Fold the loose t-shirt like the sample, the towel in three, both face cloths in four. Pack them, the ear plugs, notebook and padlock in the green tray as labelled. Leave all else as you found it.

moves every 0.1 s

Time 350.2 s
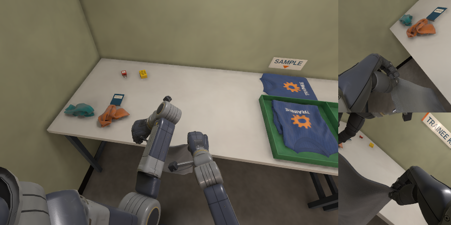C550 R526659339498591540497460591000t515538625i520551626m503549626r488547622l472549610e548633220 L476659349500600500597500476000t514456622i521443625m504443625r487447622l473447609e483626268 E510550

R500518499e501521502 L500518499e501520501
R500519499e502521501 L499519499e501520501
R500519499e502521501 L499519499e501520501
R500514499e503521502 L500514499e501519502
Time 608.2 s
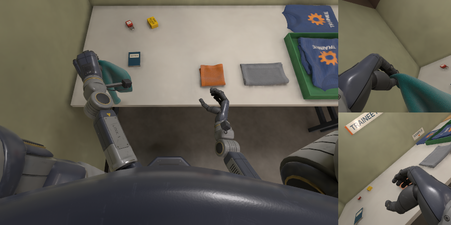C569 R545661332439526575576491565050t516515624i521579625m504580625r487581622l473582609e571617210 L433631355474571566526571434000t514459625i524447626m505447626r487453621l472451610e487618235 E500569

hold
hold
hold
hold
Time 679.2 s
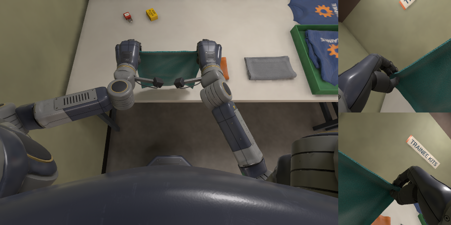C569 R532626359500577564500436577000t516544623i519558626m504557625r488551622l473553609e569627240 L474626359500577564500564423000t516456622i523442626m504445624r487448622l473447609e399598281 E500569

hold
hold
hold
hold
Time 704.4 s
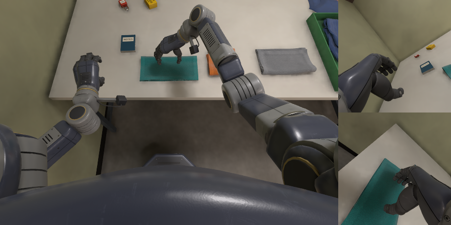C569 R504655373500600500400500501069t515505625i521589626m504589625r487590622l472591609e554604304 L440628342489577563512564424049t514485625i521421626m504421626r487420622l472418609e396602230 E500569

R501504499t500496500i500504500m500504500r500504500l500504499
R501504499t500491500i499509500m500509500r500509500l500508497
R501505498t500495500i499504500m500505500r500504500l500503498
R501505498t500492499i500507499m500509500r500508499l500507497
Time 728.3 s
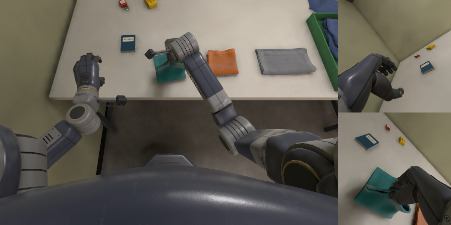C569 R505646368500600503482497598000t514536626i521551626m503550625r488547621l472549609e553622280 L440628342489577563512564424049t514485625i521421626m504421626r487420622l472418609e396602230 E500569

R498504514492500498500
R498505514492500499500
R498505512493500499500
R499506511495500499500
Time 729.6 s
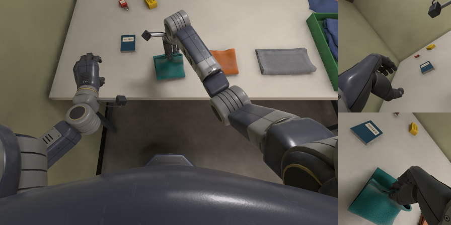C569 R503653380504598482482518597000t514536626i521551626m503550625r488547621l472549609e547610297 L440628342489577563512564424049t514485625i521421626m504421626r487420622l472418609e396602230 E500569

hold
R501500500
R501502501499501500500
R500504502
R500506503
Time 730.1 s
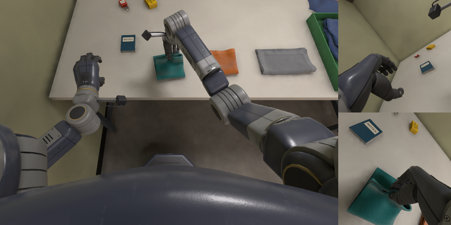C569 R503655380504598481483519597000t514536626i521551626m503550625r488547621l472549609e547609298 L440628342489577563512564424049t514485625i521421626m504421626r487420622l472418609e396602230 E500569

R500506503499500500500
R500506503
R500506503
R501506503
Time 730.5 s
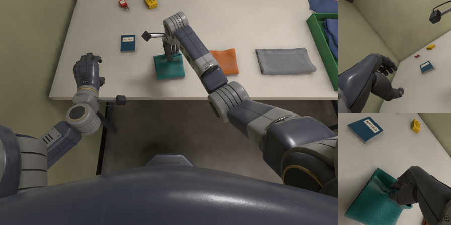C569 R503658382504598480483521596000t514536626i521551626m503550625r488547621l472549609e546607299 L440628342489577563512564424049t514485625i521421626m504421626r487420622l472418609e396602230 E500569

R501505503
R501503502499501500500
hold
R500500499500500500500
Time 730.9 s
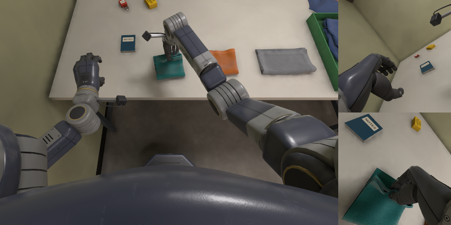C569 R503660383504598479484522596000t514536626i521551626m503550625r488547621l472549609e545606300 L440628342489577563512564424049t514485625i521421626m504421626r487420622l472418609e396602230 E500569

hold
R501499499
hold
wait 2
R501499501
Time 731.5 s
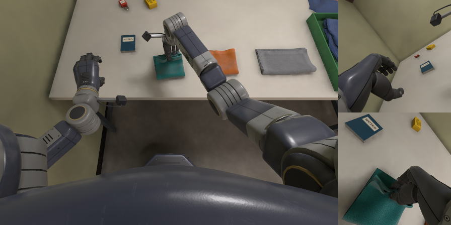C569 R503660383504598479484521596000t514536626i521551626m503550625r488547621l472549609e545606300 L440628342489577563512564424049t514485625i521421626m504421626r487420622l472418609e396602230 E500569

R501500502500499500500
hold
hold
hold
R501499500501500501500t504531486i498484493m501494497r500501501l500501500
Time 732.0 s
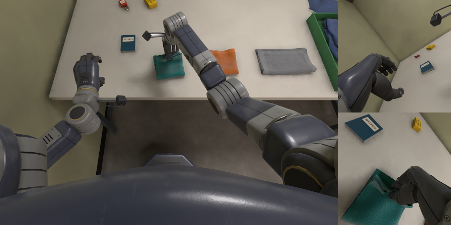C569 R503660384504598479483521596000t514536626i521551626m503550625r488547621l472549609e545606301 L440628342489577563512564424049t514485625i521421626m504421626r487420622l472418609e396602230 E500569

R500499501t503521492i499491496m501498498r500504501l500504500
R500500501501500500500t501504497i499505499m501507500r500511501l499510500
R500500501501500500500t500503499i497504500m500503501r500506500l499506500
R501499501501500500500t501494500i498512500m500510501r500508499l500508500
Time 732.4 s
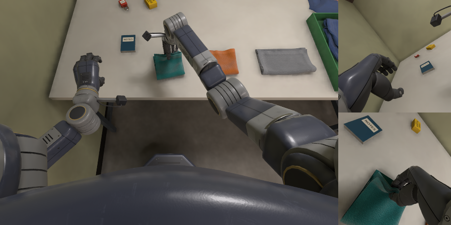C569 R503660385503598481483520597004t514537625i522556626m504556625r488555622l472557609e544605301 L440628342489577563512564424049t514485625i521421626m504421626r487420622l472418609e396602230 E500569

R501499501t501496500i498507499m500507500l500505500
R500499501501500500500t501491499i499510498m500510499r500509500l500507500
R500500501t500497500i500502500m500502500r500504500l501505500
R501500501501500501500t500494500i501504501m500504500r500507500l501508500
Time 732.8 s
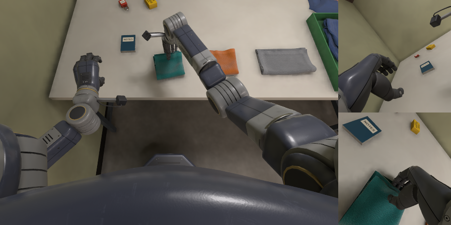C569 R502660386503598482483519597020t515530624i520565625m504564625r488563621l472564609e544605301 L440628342489577563512564424049t514485625i521421626m504421626r487420622l472418609e396602230 E500569

Rt500495500i501504501m500504500r500506500l501508500
R500499500501500500500t500495500m500505500r500506500l500506500
R500499501501500500500
hold
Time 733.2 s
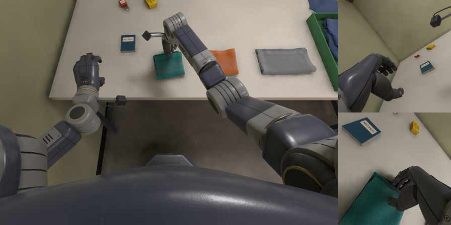C569 R502660387503598483483517597030t515525624i521569626m504569625r487570621l473571609e544605301 L440628342489577563512564424049t514485625i521421626m504421626r487420622l472418609e396602230 E500569

hold
hold
R501499501501500500500
R500499503i500501500m500501500r500501500l500501500
R499499506502500500500
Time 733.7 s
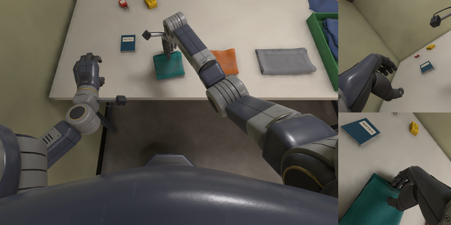C569 R502660388503599484483516597030t515524624i521569626m504570625r487570621l473572609e544604302 L440628342489577563512564424049t514485625i521421626m504421626r487420622l472418609e396602230 E500569

R499499508503501501500t500499500
R499498509
R500498508502500500500l500501500
R500498508503500500500
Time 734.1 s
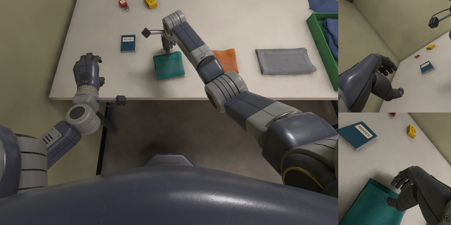C569 R501660393502599487483513598032t515524624i521570626m504570625r487571621l472573609e542602304 L440628342489577563512564424049t514485625i521421626m504421626r487420622l472418609e396602230 E500569

R499498508503500501500t500499500i500501500m500501500r500501500
R499496508503500501500
R499494509504500501500l500501500
R499493507504500501500
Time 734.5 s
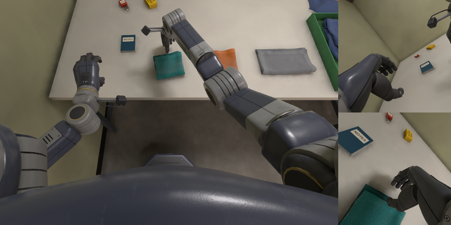C569 R500658397501600492483508598033t515523624i521571626m504571625r487572621l472574609e541600305 L440628342489577563512564424049t514485625i521421626m504421626r487420622l472418609e396602230 E500569

R500493505503500500500t500499500i500501500m500501500r500501500l500501500
R501492503503500500500
R501491501503500501500t500498500i500502500m500502500r500502500l500502500
R501491500503500501500
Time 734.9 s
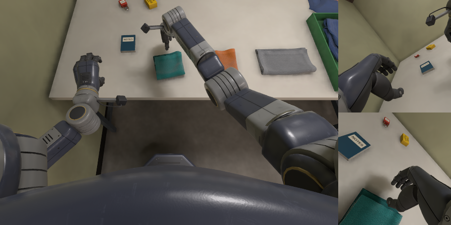C569 R500655399500600497483503598036t515522624i521572626m504573625r487573621l472575609e542600305 L440628342489577563512564424049t514485625i521421626m504421626r487420622l472418609e396602230 E500569

R501490499t500498500i500502500m500502500r500502500l500502500
R501489499502500500500r500501500
R501488499t500498500r500501500l500501500
R501490499502500501500
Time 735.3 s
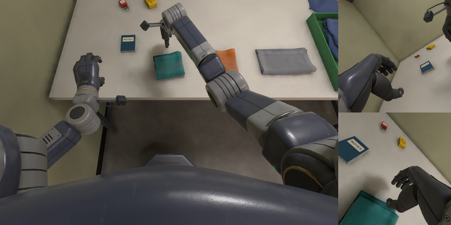C569 R500650399500600500483500599039t514520624i521574626m504574625r487575621l472576609e543601305 L440628342489577563512564424049t514485625i521421626m504421626r487420622l472418609e396602230 E500569

R501493499
hold
R501498499
hold
hold
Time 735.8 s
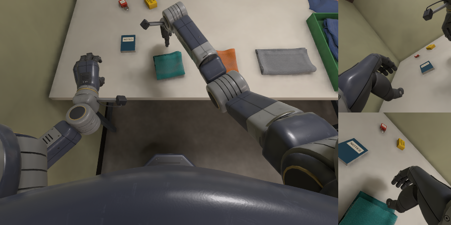C569 R500649399500600500483500599040t514519624i521574626m504574625r487575621l472577609e544602304 L440628342489577563512564424049t514485625i521421626m504421626r487420622l472418609e396602230 E500569

R501499495t501498500i500502500m500502500r500502500l500502500
R502499491t501496500i500504500m500504500r500504500l500504500
R503500487499500499500i500504500m500504500r500504500l500504500
R503500484t500497500m500503500l500503500
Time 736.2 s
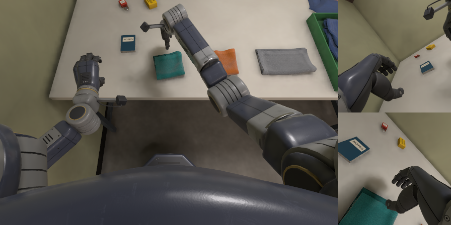C569 R501649395501600500483500599047t515516624i521578626m504578625r487579621l472581609e545604302 L440628342489577563512564424049t514485625i521421626m504421626r487420622l472418609e396602230 E500569

R503499482498500500500t500496500i500504500m500504500r500504500l500504500
R503499482
R503499483499499500500t500494500i500506500m500505500r500505500l500505500
R503500483498499499500t500497500i500503500m500503500r500503500l500502500
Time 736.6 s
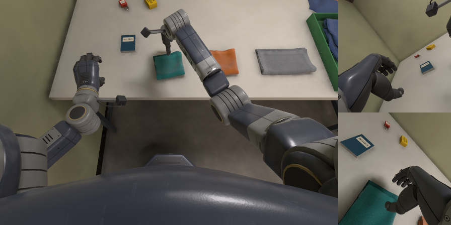C569 R502649388501600498482502598057t515511624i522583626m504583625r487583621l472586609e547610297 L440628342490577563512564424049t514485625i521421626m504421626r487420622l472418609e396602230 E500569

R503500483t500494500i499505500m500505500r500505500l501504500
R503500483498500500500t500497500
R503499482t500494500i500506500m500506500r500506500l500505499
R503499482499500500500t500496500i500504500m500504500r500504500
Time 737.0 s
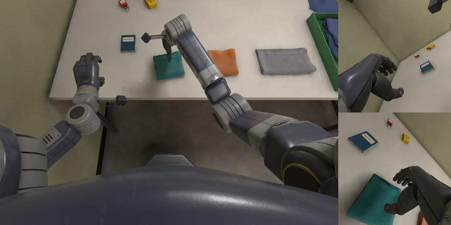C569 R502649380501600496482504598068t515506624i521589626m504589625r487589622l472590609e549613293 L440628342490577563512564424049t514485625i521421626m504421626r487420622l472418609e396602230 E500569

R504500481499500500500t500495500i500504500m500504500r500504500l500504499
R504500480t500496500i500504500m500504500r500504500l500504499e507508491
R504501479498500499500
R505501479t500497500i500503500m500503500r500503500l500503499
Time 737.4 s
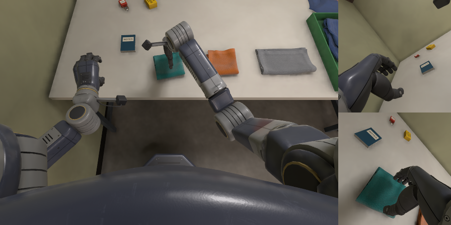C569 R504649371502600494482507598077t515501624i521593626m504593625r487593622l473593608e551617288 L440628342490577563512564424049t514485625i521421626m504421626r487420622l472418609e396602230 E500569

R505502478
R505502478499500500500t500497500i500503500m500503500r500503500l500504498
R505502479l500502499
R504503481499500500500t500497500i500503500m500503500r500503500l500502499
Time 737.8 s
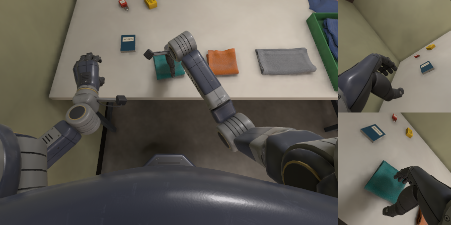C569 R506650362502600493482507598084t515498624i521596626m504596625r487596622l472597606e553621281 L440628342489577563512564424049t514485625i521421626m504421626r487420622l472418609e396602230 E500569

R504504482498500500500
R504504484t500497500i500503500m500503500r500503500l500502499
R503505487
R503505490499500500500t500498500m500503500r500503500l500502499
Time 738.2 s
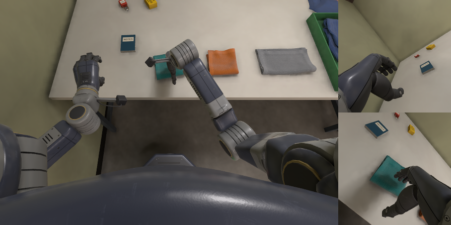C569 R507653356502600491482509598090t515494624i521600626m504599625r487600622l472599605e554624275 L440628342489577563512564424049t514485625i521421626m504421626r487420622l472418609e396602231 E500569

R502507494
R501508497499499500500
R500510498
R501509499
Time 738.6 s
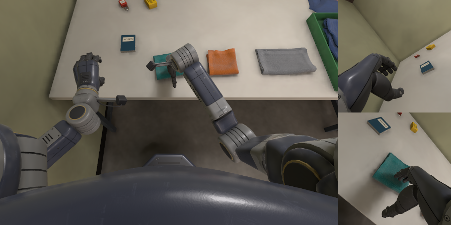C569 R507657355502599490482510598092t515494624i521600626m504601625r487601622l472600605e555624273 L440628342489577563512564424049t514485625i521421626m504421626r487420622l472418609e396602230 E500569

R501505499
hold
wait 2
R500501499
R500502499
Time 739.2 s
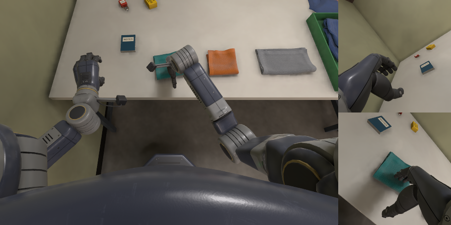C569 R507658355502599490482510598092t515494624i521600626m504601625r487601622l472600605e555625273 L440628342489577563512564424049t514485625i521421626m504421626r487420622l472418609e396602231 E500569

R501503499
R501503499
R501503499
R501503499
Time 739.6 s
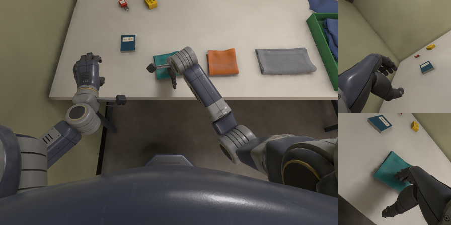C569 R507659355502599490482510598092t515494624i521600626m504601625r487601622l472600605e555625272 L440628342489577563512564424049t514485625i521421626m504421626r487420622l472418609e396602231 E500569

R501503499500501500500
R501502499
R500502499
R501503499
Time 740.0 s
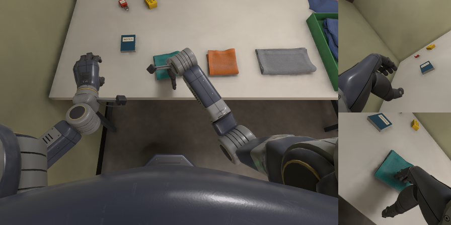C569 R507661355502599490482510598092t515494624i521600626m504601625r487601622l472600605e555625272 L440628342489577563512564424049t514485625i521421626m504421626r487420622l472418609e396602231 E500569

R501503499
R501503499
R501503499
R501503499
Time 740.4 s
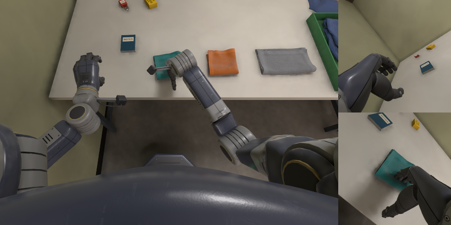C569 R507662355502599490482510598092t515494624i521600626m504601625r487601622l472600605e555625272 L440628342489577563512564424049t514485625i521421626m504421626r487420622l472418609e396602231 E500569

R501503499m501500500
R501504499i500501499
R501504499
R501505499
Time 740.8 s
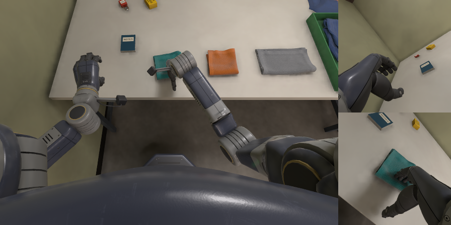C569 R507663355502600490482510598092t515493624i521600625m504600625r487601622l472600605e555625271 L440628342489577563512564424049t514485625i521421626m504421626r487420622l472418609e396602231 E500569

R501499499
Rr501500500
hold
hold
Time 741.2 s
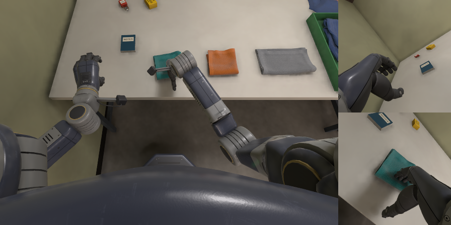C569 R507663355502600490482510598092t515493624i521600625m504600625r488601622l472600605e555625271 L440628342489577563512564424049t514485625i521421626m504421626r487420622l472418609e396603231 E500569

hold
hold
R500501498
R500501496i499500501
R501501493499501500500
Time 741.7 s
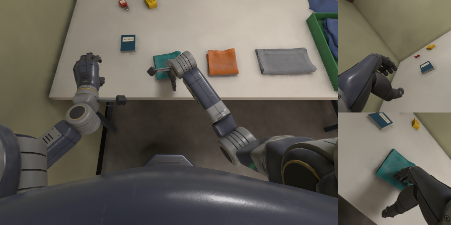C569 R507663354502600490483510598093t515493624i521602625m504601625r488601622l472600605e555625271 L440628342489577563512564424049t514485625i521421626m504421626r487420622l472418609e396602231 E500569

R501501489499502500500r499500500
R501501487500502500500m500499500
R500501487500502500500r499499500
R501501487499503500500i500498500r500499500
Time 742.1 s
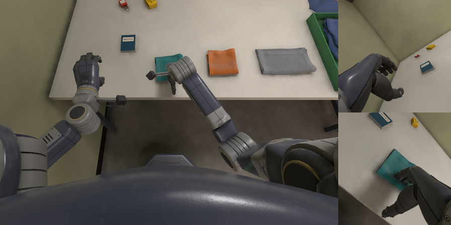C569 R507663350501600491486509599093t515494624i520601626m504601625r487601622l472600605e555626267 L440628342489577563512564424049t514485625i521421626m504421626r487420622l472418609e396602231 E500569

R501501487m500498500
R501501487499502500500
R501501487499503500500
R501501487i501498500m500499501
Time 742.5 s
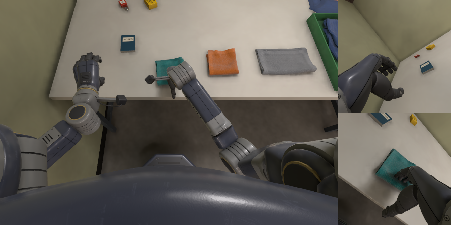C569 R507663345501600491490509599092t515494624i521601625m504601625r487601622l472600605e556627263 L440628342489577563512564424049t514485625i521421626m504421626r487420622l472418609e396602231 E500569

R501501487499502500500
R500501487499503500500
R500501487
R501502487499502500500i500499500
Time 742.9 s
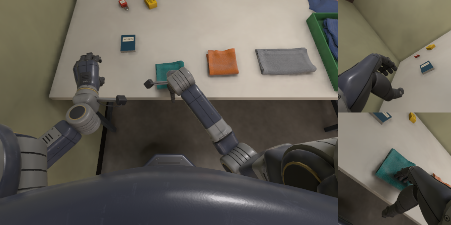C569 R507663340501600491493509599092t515494624i521600625m504600626r487601622l472600605e556628259 L440628342489577563512564424049t514485625i521421626m504421626r487420622l472418609e396602231 E500569

R501501487499503500500
R501501487
R501501486499502500500
R501501486i499499501
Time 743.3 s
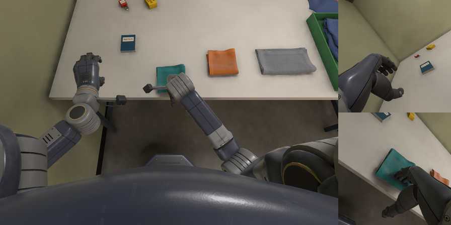C569 R507663335500600491496509599092t515494624i521600625m504600626r487601622l472600605e556629255 L440628342489577563512564424049t514485625i521421626m504421626r487420622l472418609e396602231 E500569

R500501487500501500500
R500501487500501500500
R500501487499501500500
R500501487499501500500m501498500
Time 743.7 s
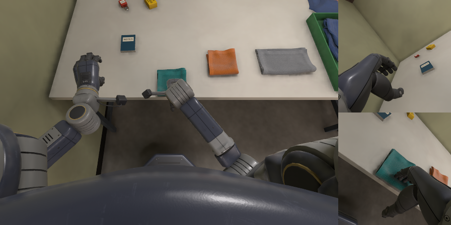C569 R507663330500600491498509600092t515494624i521600626m504601626r487601622l472600605e557629251 L440628342489577563512564424049t514485625i521421626m504421626r487420622l472418609e396603231 E500569

R500501487499502500500
R500501487i500499500
R501501487499501500500m500499500
R501501487
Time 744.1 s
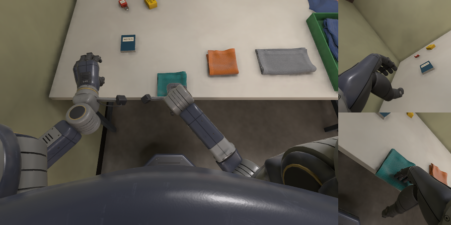C569 R507663326500600491500509600092t515494624i521600625m504600625r487601622l472600605e558629247 L440628342489577563512564424049t514485625i521421626m504421626r487420622l472418609e396603231 E500569

R500501490500501500500
R500502493
R500501496
hold
hold
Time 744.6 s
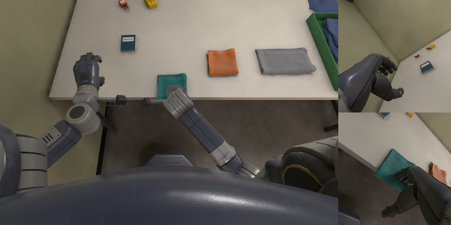C569 R506663324500600492501508600092t515494624i521600625m504600625r487601622l472600605e559629245 L440628342489577563512564424049t514485625i521421626m504421626r487420622l472418609e396603231 E500569

R501501495i501500500
R501502491501501500500i501499500m500498500
R501502492505501500500
R501502495509500500500t500501500i500499500m500499500r500497500
